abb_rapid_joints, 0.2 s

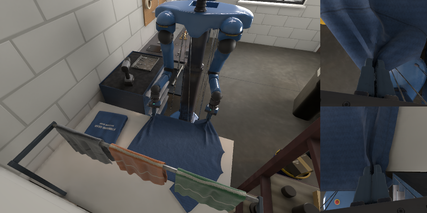R joints 2 -21 120 5 -75 168, 394 -205 857, 41 7 -91, 17 -98 0, 5. L joints 12 -32 130 6 -84 158, 296 239 866, 26 -5 -96, -17 -99 0, 7. Torso joints 736. Base. Camera 1180 174 1902, -63 -26 -74, -36 93 -2
T_ROB_R: MoveAbsJ [1.5,-21.3,120.1,4.9,-74.8,168.2], vmax, fine, tool0;
T_ROB_R: g_MoveTo 4.6;
T_ROB_L: MoveAbsJ [12.1,-31.8,130.0,5.8,-83.8,158.2], vmax, fine, tool0;
T_ROB_L: g_MoveTo 7.4;
Set_torso [736.0];
Set_base [0.0,0.0,0.0];

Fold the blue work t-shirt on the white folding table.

T_ROB_R: MoveAbsJ [1.7,-23.6,121.7,5.1,-74.6,168.0], vmax, fine, tool0;
T_ROB_R: g_MoveTo 1.8;
T_ROB_L: MoveAbsJ [12.7,-33.7,131.2,5.4,-84.5,157.5], vmax, fine, tool0;
T_ROB_L: g_MoveTo 8.1;
Set_base [0.1,0.1,0.0];
